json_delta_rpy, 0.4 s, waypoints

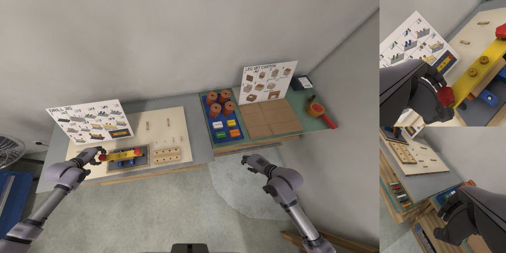R 310 -320 188, 0 0 -100, 82 57 0, 22, tips 15 29 124, 22 66 126, 5 65 125, -11 40 66, -27 38 60. L 362 531 152, -1 0 -100, -100 8 1, 45, tips 14 -17 124, 23 -77 126, 5 -77 125, -11 -40 66, -27 -37 60. Base. Head 0 66. Camera 220 0 928, 41 0 -91, 0 -100 0

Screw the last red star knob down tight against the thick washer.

{"right": {"position": {"x": 0.2, "y": 0.2, "z": 0.0}, "grip": 0.22, "thumb": {"thumb_x": 0.1, "thumb_y": 0.8, "thumb_z": 0.0}, "index": {"index_x": 0.5, "index_y": 0.8, "index_z": -0.2}, "middle": {"middle_x": 0.0, "middle_y": 0.0, "middle_z": -0.1}, "ring": {"ring_x": -0.1, "ring_y": 0.0, "ring_z": -0.3}, "little": {"little_x": -0.2, "little_y": -0.2, "little_z": -0.6}}, "left": {"position": {"x": 1.6, "y": 0.8, "z": 0.5}, "rotation": {"roll": 0.2, "pitch": -0.7, "yaw": 42.1}, "grip": 0.48, "thumb": {"thumb_x": 0.2, "thumb_y": 0.7, "thumb_z": 0.0}, "index": {"index_x": 0.4, "index_y": -0.2, "index_z": 0.0}, "middle": {"middle_x": 0.0, "middle_y": -0.2, "middle_z": -0.1}, "ring": {"ring_x": -0.1, "ring_y": 0.0, "ring_z": 0.1}, "little": {"little_x": 0.0, "little_y": 0.0, "little_z": 0.1}}, "base": {"forward": -0.1, "left": 0.1, "turn_left": 0.0}}
